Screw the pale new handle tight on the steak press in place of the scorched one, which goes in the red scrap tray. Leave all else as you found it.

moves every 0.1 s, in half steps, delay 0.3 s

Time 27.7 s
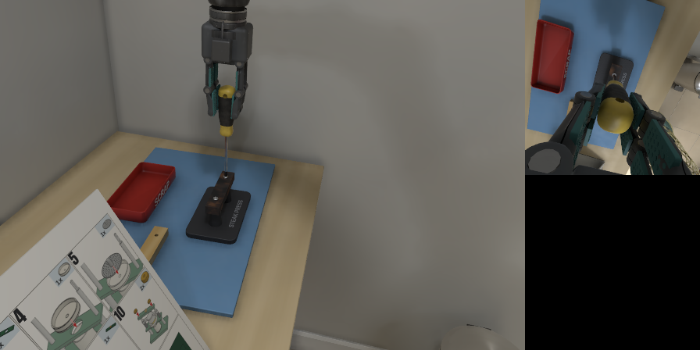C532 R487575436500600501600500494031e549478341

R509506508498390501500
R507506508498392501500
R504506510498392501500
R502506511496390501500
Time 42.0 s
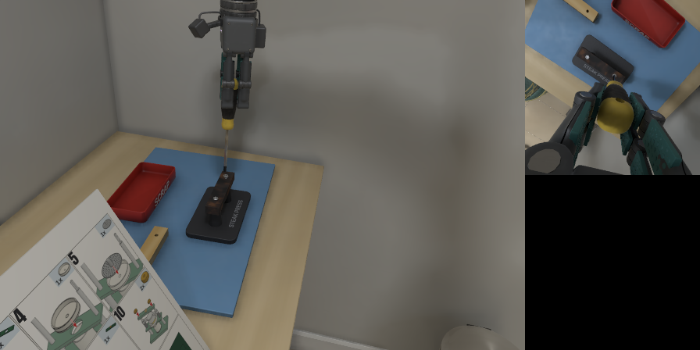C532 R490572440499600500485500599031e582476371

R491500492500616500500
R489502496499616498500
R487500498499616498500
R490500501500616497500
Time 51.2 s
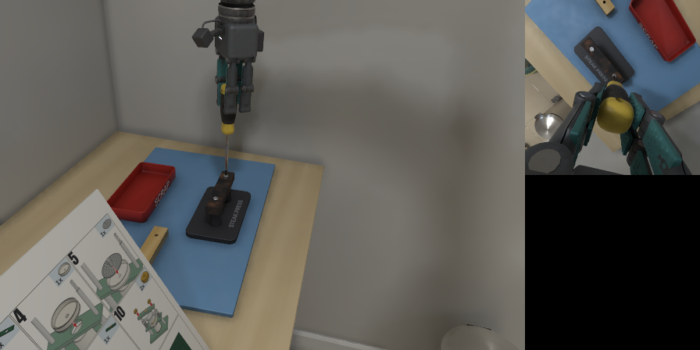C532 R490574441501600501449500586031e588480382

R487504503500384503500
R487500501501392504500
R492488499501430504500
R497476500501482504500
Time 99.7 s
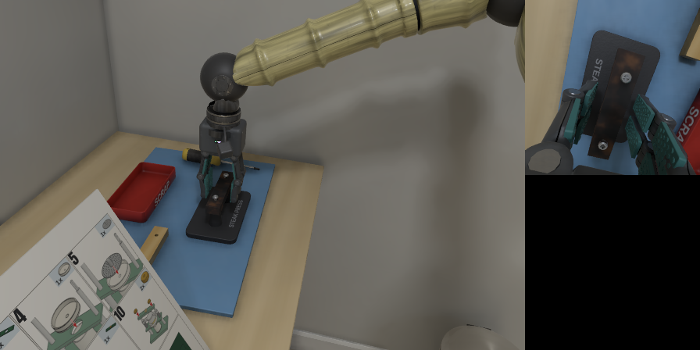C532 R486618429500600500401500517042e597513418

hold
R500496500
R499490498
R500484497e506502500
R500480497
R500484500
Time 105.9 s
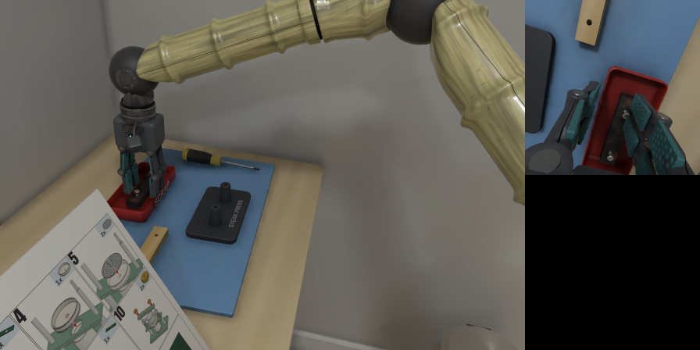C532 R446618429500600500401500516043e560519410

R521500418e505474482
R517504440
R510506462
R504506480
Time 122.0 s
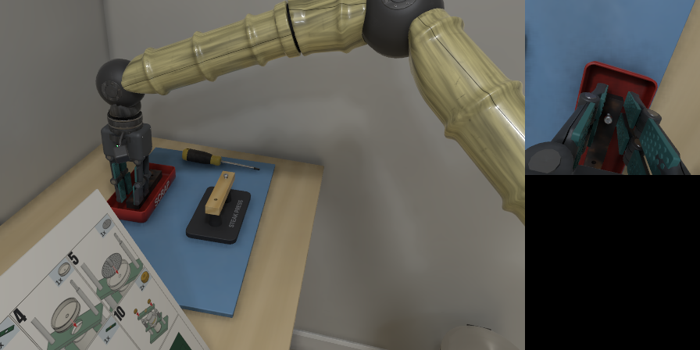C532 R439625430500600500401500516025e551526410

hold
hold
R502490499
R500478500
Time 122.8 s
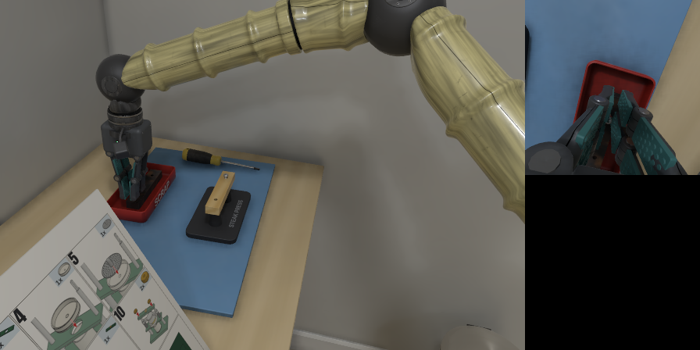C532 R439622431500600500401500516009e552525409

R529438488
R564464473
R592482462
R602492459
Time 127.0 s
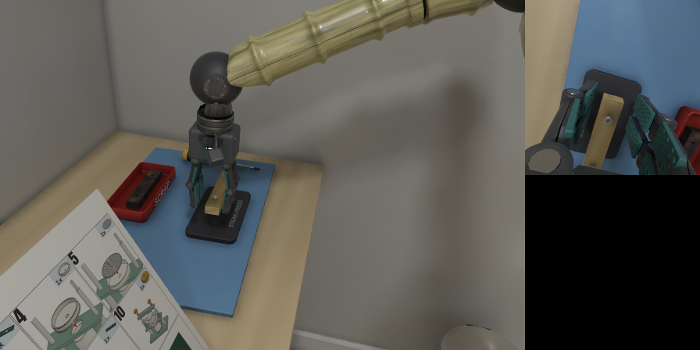C532 R483614415499600500401499517050e595508413

R500490500
R500476500
R499456511506518498500
R499440530515548492500e483450454
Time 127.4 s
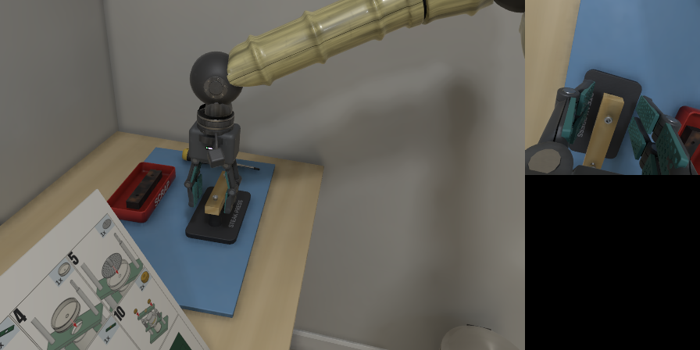C532 R483614415499600500401499517056e595508413

R496448556519568489500e460448445
R493478586521570487500e438466453
R491506606519566486500e421490468
R491516611517566483500e409508478
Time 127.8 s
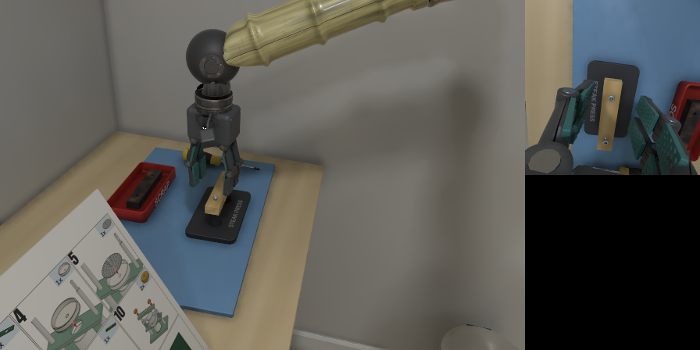C532 R483604419503600507408500539056e594502408

R491512609514566483500e403522486
R488512608513566481500e398538493
R490514610511566480500e394560503
R490516613509566476500e391584512
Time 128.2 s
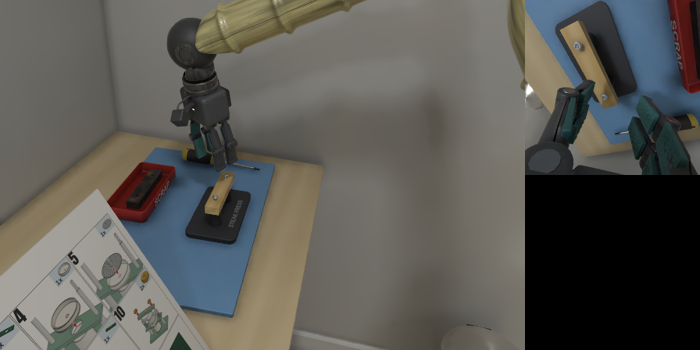C532 R481604442520597514439501579056e578499401

R490514607507560478500e398600520
R489512594504554480500
R494510575502544485500
R495508552501530489500
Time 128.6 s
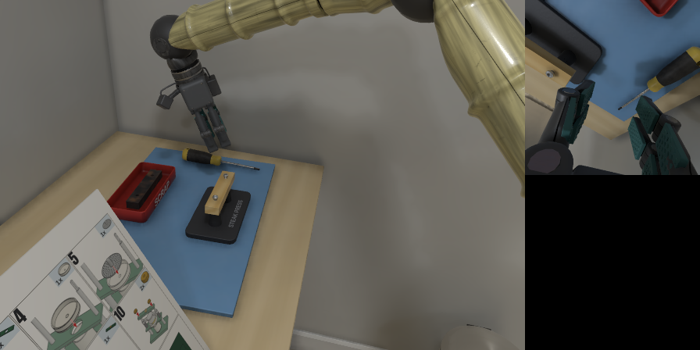C532 R479606462537592507478501598056e556511402

R499504533501518492500
R500502516502510496500
R501502507
hold
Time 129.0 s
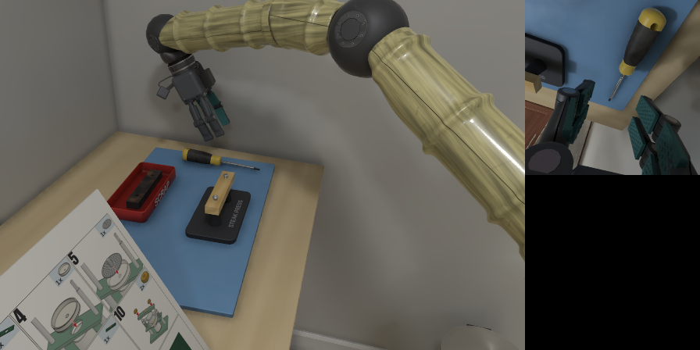C532 R477608480548587493513501599056e540533406

hold
hold
R478532506500502500500
R457566511
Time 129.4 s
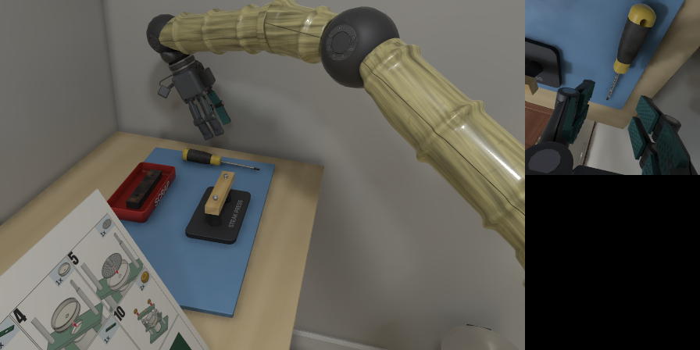C532 R477608481549587492516500599056e538538407

R452580512499502498500
R464568510
R480546504
R487534501
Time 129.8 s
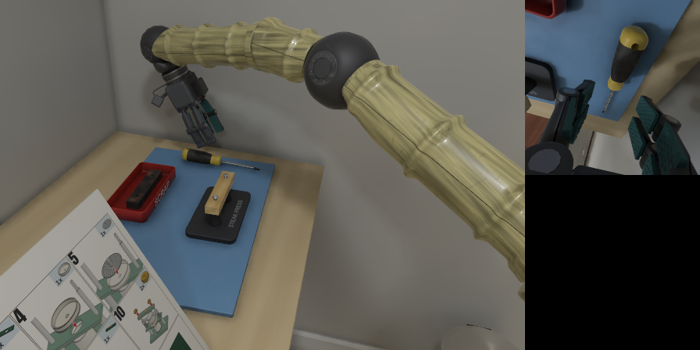C532 R471617483549587491517500599056e533547408

R494520500
R497510500
R499502498
hold
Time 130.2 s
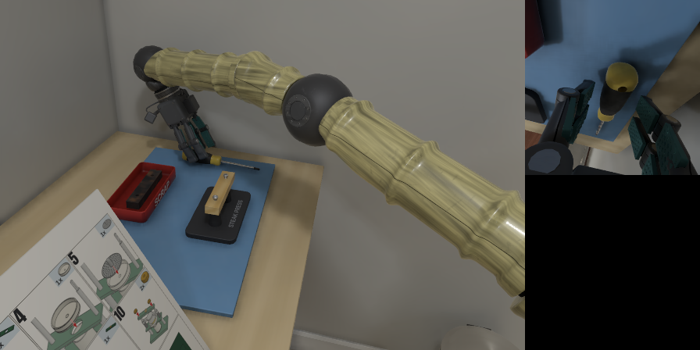C532 R467627484549587491518501598056e526564407

hold
hold
R500498500502500499469
hold
R500498497500500500500
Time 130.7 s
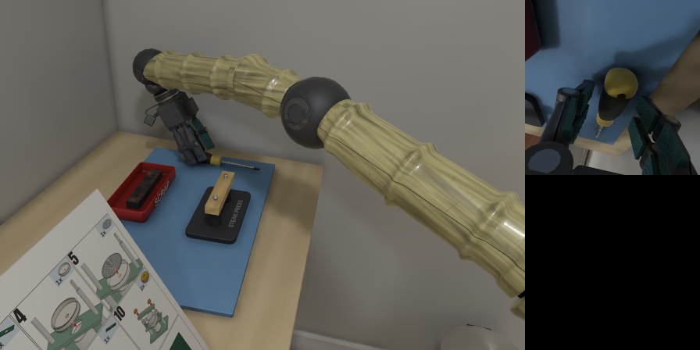C532 R466628484549587491517500598056e526565407

hold
hold
hold
R502486499502508509500
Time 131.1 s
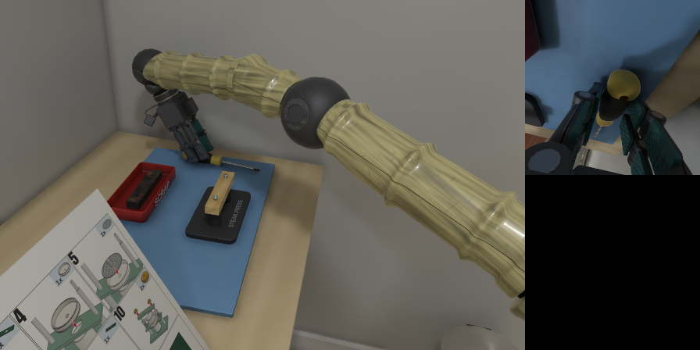C532 R466628484549586491517500598033e526565407

R503462497506520522500e555414521
R506442492508528530500e587388533
R505436490510532536500e611390539
R504436489516536539500e633394540
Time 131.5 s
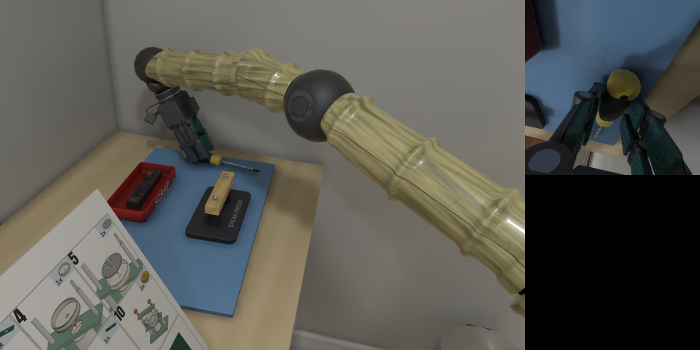C532 R466628484547588491520500598033e527562408

R504432489520540541500e650408541
R505430485525542544500e659422539
R502434485528544544500e651432524
R501442483533546543500e625428500
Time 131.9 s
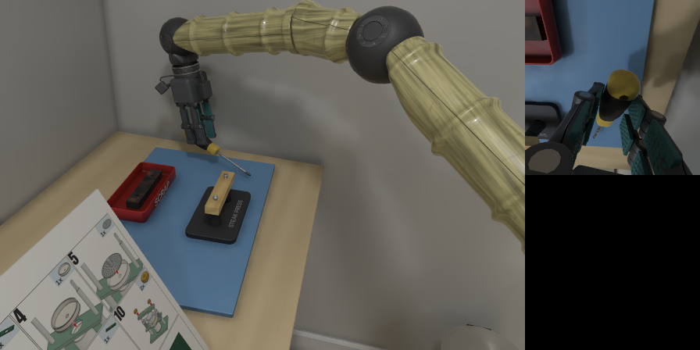C532 R468614483518598493546498589033e550538415

R500450484536546538500e590418475
R498458483539544532500
R497468484541544528500
R499480487539540524500
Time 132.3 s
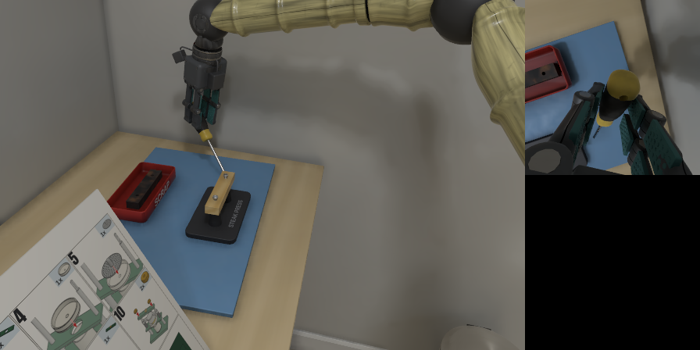C532 R468602480489599512570499572033e580522420

R501486492537536518500e448418404
R499490493536530514500e429434403
R499496493537520512500e432448413
R502500493539512511500e433462420
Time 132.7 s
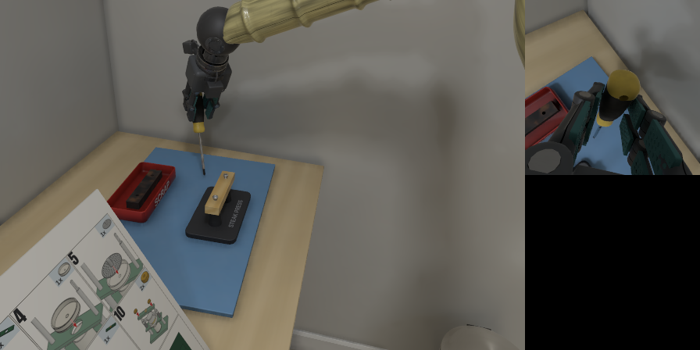C532 R468595477477584549590500543033e584502406

R503506495537506512500
R502510496536504511500
R500514494536502511500
R500514497525500507500
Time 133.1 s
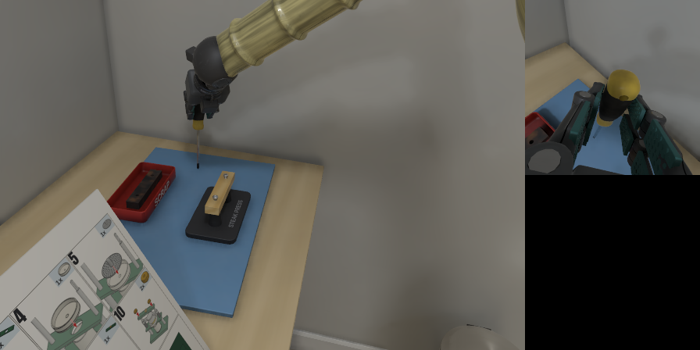C532 R469594476476564573595500531033e571490387

R500516500
R500514503486502493500e500502506
R500512503468502488500e527502522
R498510504458500486500e557512553
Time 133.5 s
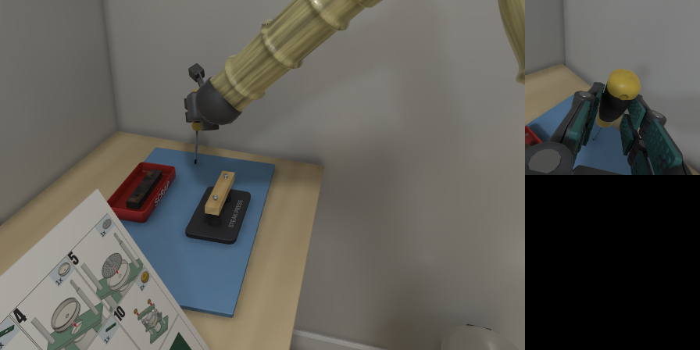C532 R469596475472545585595500531033e560489379

R500508506458500486500e567524574
R500508506458500486500e565536584
R500508503456498486500
R501506504453498485500
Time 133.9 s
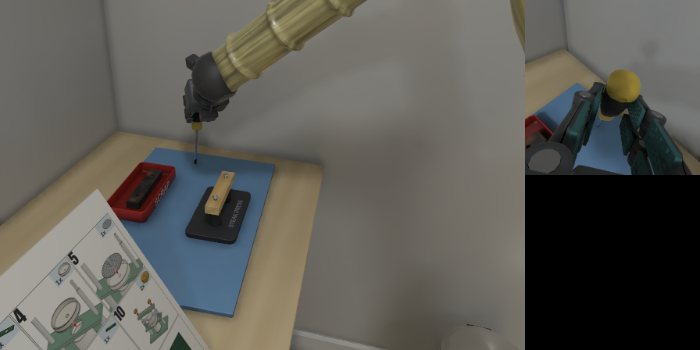C532 R468595475477563574595500530033e566489384

R502506506451498484500
R501506504451498484500
R500508503451500484504
R500508506451500484500
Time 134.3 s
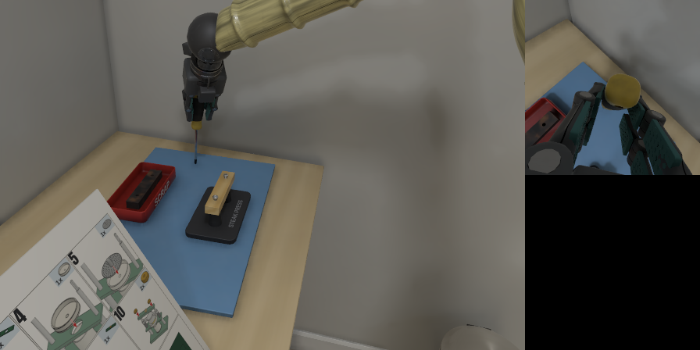C532 R468595476484585550595501530032e579498400

R500510506451498484500e466574543
R501512504458498486500e465564533
Re476538518
R501516502490500495500
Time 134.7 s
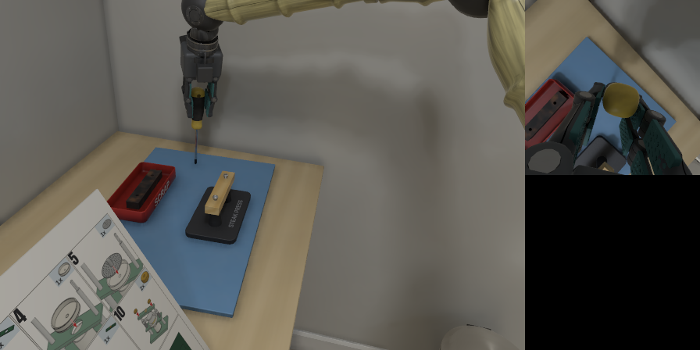C532 R468593476492597525595501530032e579510412

R502516499
hold
R500508500495500497490
R500492500
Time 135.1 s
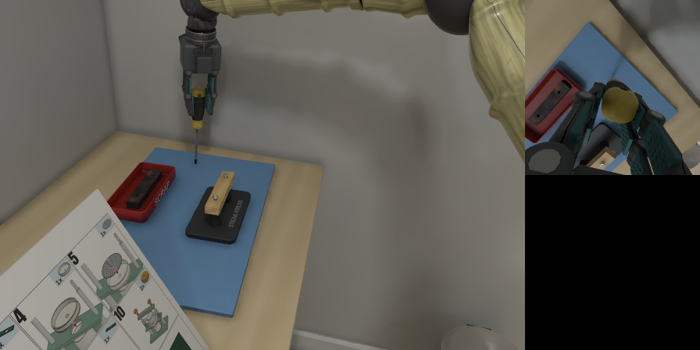C532 R468593477496600508595501530032e575517415

R501468504496482495500
R502436509497444497500
R505420512496414498500e506512513
R505422512496404498500e501516513
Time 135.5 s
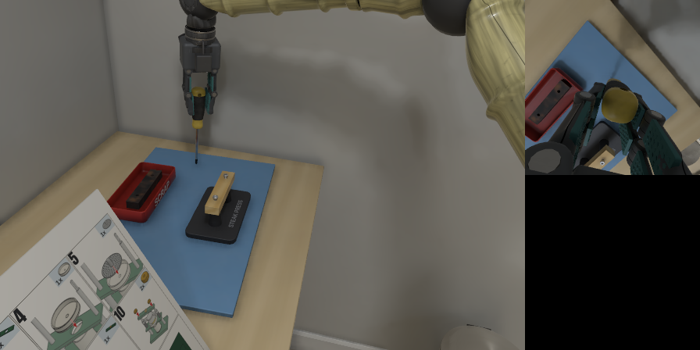C532 R468592477498600506595500532031e574518415

R501430507497404497500e488514508
R503440492499400496500
R509450476500396497500
R520468459500396497500
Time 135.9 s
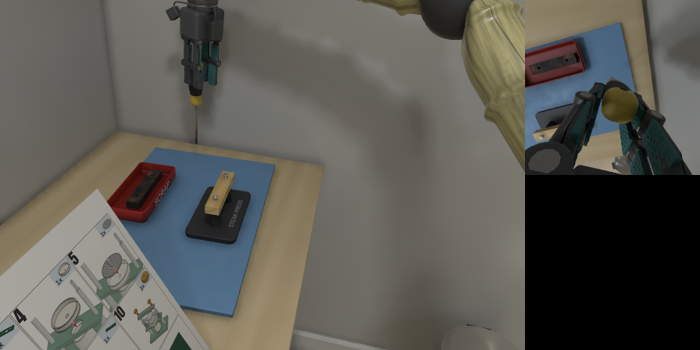C532 R469576479498600502558500581031e574520417

R526486445502394499500e558494515
R529496432500394500500e570500519
R532500427500394500500e570504519
R532502424500396500500e567508519
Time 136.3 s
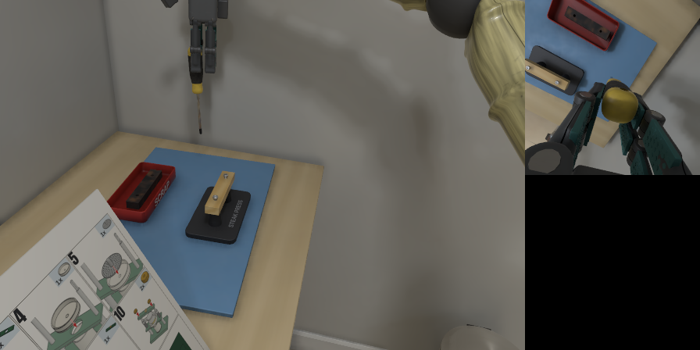C532 R472567473500600501485500599031e577519417

R532504421499396498500e562512520
R534504420499394498500e557516519
R532504421497396500500e553518518
R530504428498406501500e544518514
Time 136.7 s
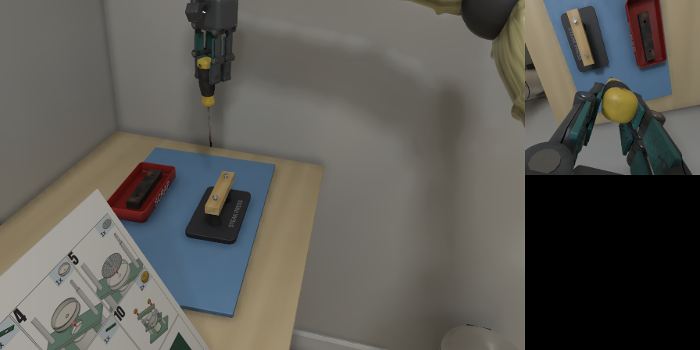C532 R478568458500600501418499558031e592519421

R525504441500422500500e535518512
R515508460499444498500
R506510479499464498500
R502510493499480498500
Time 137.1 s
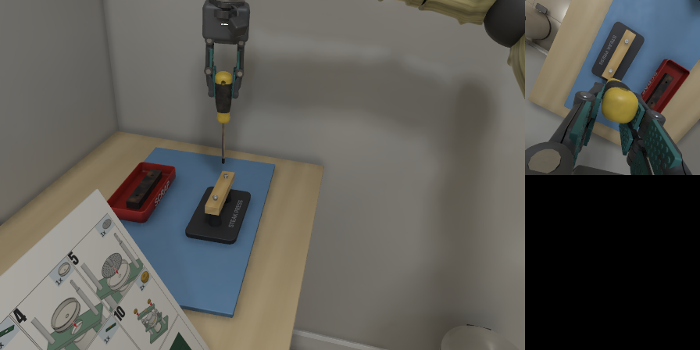C532 R485569442499600501401499488031e604523425

R500504497
hold
hold
hold
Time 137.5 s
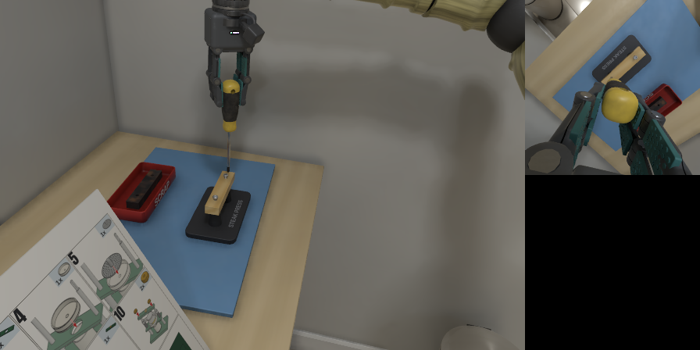C532 R487571439500600500407500464031e607525426

R497502508498506501500
R492506515498512501500
R494510511500514500500
R498512504502512499500
R502512499500508500500
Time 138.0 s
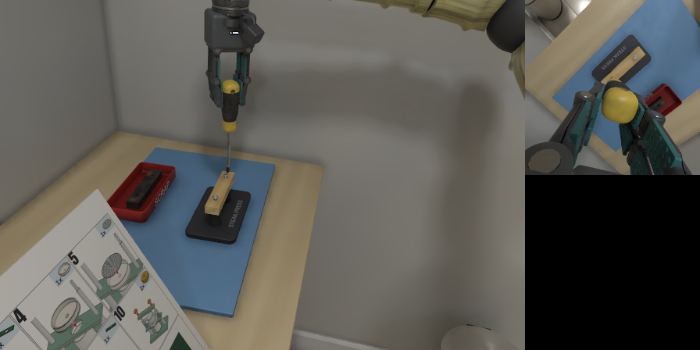C532 R487571439500600500406500466031e607525426

R500512497
R500510500
R499512498
R500512500500500500500
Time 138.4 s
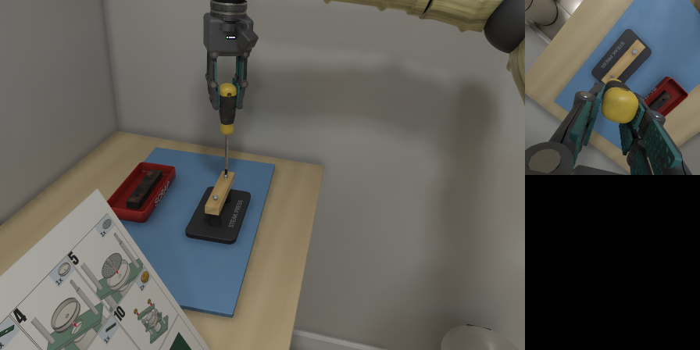C532 R486574441500600500403500474031e606526427

R500512500
hold
hold
R498512501499542498500e502498499
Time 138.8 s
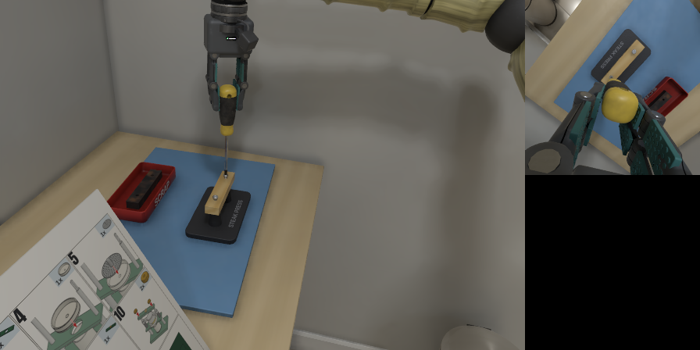C532 R486574440500600500403500474031e606526427

R501510502499586498500e502488493
R504508502499602498500e504480489
R504508502500604500500e505478488
R504508502499606498500e504476486
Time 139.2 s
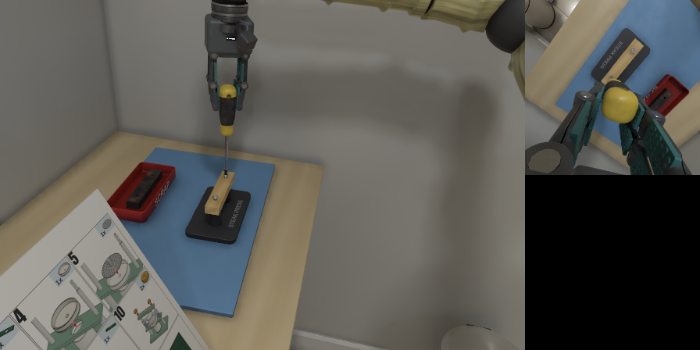C532 R486574441500600500401500486031e606525426

R506508500499608498500e504472483
R504508499499610498500e503470482
R506508498499610498500e500470479
R505508496500608497500e497466476
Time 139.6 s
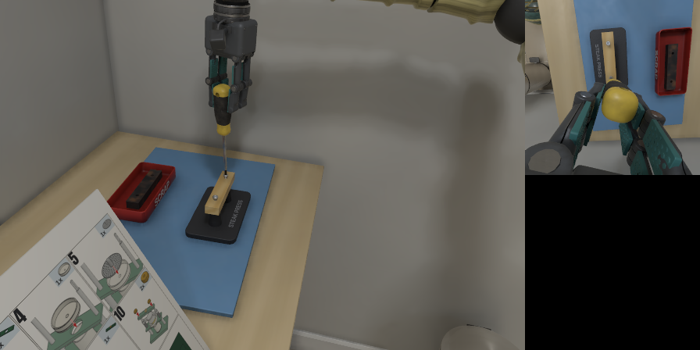C532 R487574441499600500420500560031e607520424

R503508495499610496500e493464474
R503508495497610497500e492460473
R502508493497608497500e488460468
R502508493497610497500e485458465
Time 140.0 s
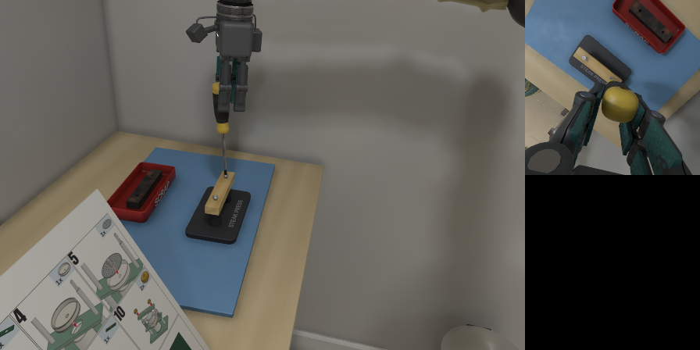C532 R488574441499600500488500599031e608514419

R501508492496612495500e480456462
R498508491496614495500e476454457
R498508491496614495500e471454454
R496510493496616498500e468454451
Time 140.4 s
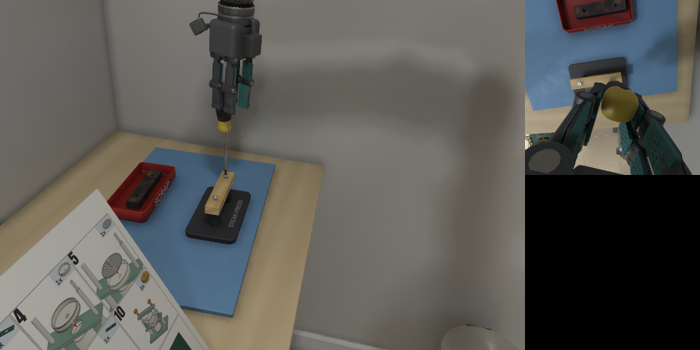C532 R489574440498600501565500576031e607505412

R495510494496616498500e464454447
R495510497497614497500e458456443
R493510498496614495500e453458443
R493510498497616497500e449460438
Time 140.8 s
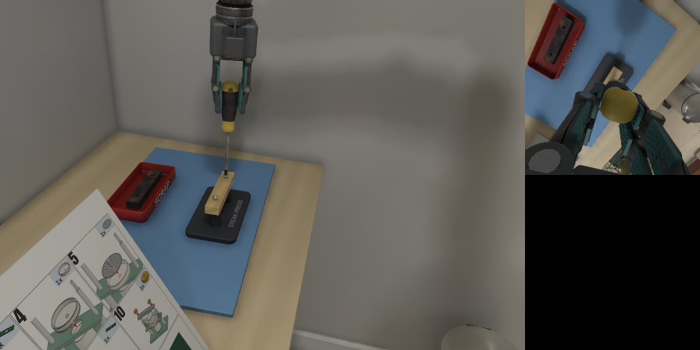C532 R488574438499600501600501501031e602494402

R494508500496616498500e445462434
R496504501496600498500e449470441
R497490500497558497500
R500480497497506497500
